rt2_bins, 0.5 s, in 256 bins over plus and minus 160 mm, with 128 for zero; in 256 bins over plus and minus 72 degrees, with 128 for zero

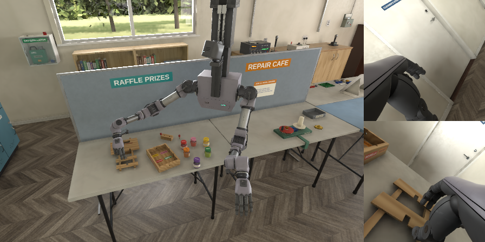R 513 -568 809, 16 14 -98, 75 63 21, 46, tips 15 16 124, 23 77 126, 5 77 125, -11 40 66, -27 38 60. L 715 291 891, 41 16 -90, -90 -7 -42, 96, tips 15 12 123, 26 -105 124, 5 -106 125, -16 -106 122, -40 -102 103. Base. Camera 1439 294 1789, -80 -33 -50, -37 93 -2

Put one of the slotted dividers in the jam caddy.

0 128 127 107 128 128 128 133 128 128 128 128 128 128 128 128 128 128 128 128 128 128 128 128 128 128 128 128 128 0 128 128 128 128 128 128 128 128 128 128 128 128 128 128 128 128 128 128
